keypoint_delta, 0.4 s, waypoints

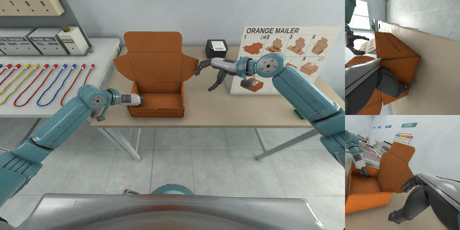R 134 358 409, -44 89 9, -60 -37 72, 72, tips 15 3 125, 21 90 125, 4 91 125. L -187 478 404, -10 74 67, -99 -9 -5, 3, tips 14 -38 123, 21 -56 124, 4 -56 125. Base. Head 1 57. Camera 501, 0 84 55, 100 0 0

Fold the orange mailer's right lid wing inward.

R533509550449477465478482498t500500500i500500500m500500501 L498514497503497506494496505t506465481i499519491m501514493
